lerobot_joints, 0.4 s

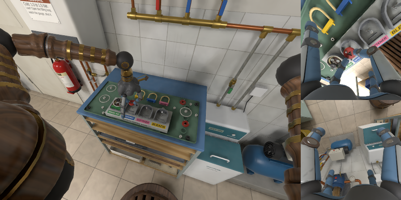R joints 1 96 83 95 -96 -96 -130, 516 -705 260, 0 0 -100, 84 54 0, 195, tips 0 -110 179, 109 0 179, 0 109 179, -109 0 179. L joints 63 103 -105 124 -87 71 -30, 559 300 116, 0 0 -100, 1 -100 0, 28, tips 0 23 178, 129 0 171, -1 -24 179, -115 0 177. Torso joints 346. Base. Camera 111 25 708, 63 21 -75, 32 -95 0
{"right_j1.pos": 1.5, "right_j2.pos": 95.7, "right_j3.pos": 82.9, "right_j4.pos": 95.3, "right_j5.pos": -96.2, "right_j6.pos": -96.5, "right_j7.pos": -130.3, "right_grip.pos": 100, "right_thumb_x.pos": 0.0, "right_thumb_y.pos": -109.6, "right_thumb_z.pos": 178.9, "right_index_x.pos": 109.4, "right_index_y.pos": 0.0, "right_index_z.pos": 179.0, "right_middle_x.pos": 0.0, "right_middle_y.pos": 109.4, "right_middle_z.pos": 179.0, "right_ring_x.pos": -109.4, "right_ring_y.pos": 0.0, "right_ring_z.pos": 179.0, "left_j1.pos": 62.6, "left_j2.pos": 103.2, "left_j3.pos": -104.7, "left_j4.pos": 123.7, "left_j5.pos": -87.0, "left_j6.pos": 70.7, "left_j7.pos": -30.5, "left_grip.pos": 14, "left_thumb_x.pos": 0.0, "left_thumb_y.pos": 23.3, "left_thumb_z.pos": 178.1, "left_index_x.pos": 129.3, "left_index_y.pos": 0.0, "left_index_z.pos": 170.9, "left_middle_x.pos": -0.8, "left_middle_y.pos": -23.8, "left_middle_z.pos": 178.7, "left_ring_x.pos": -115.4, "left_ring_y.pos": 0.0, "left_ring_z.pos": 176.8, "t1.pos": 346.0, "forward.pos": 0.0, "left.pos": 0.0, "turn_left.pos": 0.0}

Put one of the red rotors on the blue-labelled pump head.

{"right_j1.pos": 1.5, "right_j2.pos": 95.7, "right_j3.pos": 82.9, "right_j4.pos": 95.3, "right_j5.pos": -96.3, "right_j6.pos": -96.5, "right_j7.pos": -130.3, "right_grip.pos": 100, "right_thumb_x.pos": 0.0, "right_thumb_y.pos": -109.6, "right_thumb_z.pos": 178.9, "right_index_x.pos": 109.4, "right_index_y.pos": 0.0, "right_index_z.pos": 179.0, "right_middle_x.pos": 0.0, "right_middle_y.pos": 109.4, "right_middle_z.pos": 179.0, "right_ring_x.pos": -109.4, "right_ring_y.pos": 0.0, "right_ring_z.pos": 179.0, "left_j1.pos": 62.0, "left_j2.pos": 102.0, "left_j3.pos": -106.6, "left_j4.pos": 123.2, "left_j5.pos": -88.9, "left_j6.pos": 69.9, "left_j7.pos": -29.5, "left_grip.pos": 6, "left_thumb_x.pos": 0.0, "left_thumb_y.pos": 15.0, "left_thumb_z.pos": 173.4, "left_index_x.pos": 130.0, "left_index_y.pos": 0.0, "left_index_z.pos": 170.7, "left_middle_x.pos": 0.2, "left_middle_y.pos": -9.8, "left_middle_z.pos": 171.7, "left_ring_x.pos": -115.5, "left_ring_y.pos": 0.0, "left_ring_z.pos": 176.7, "t1.pos": 345.9, "forward.pos": -0.1, "left.pos": 0.2, "turn_left.pos": 0.0}
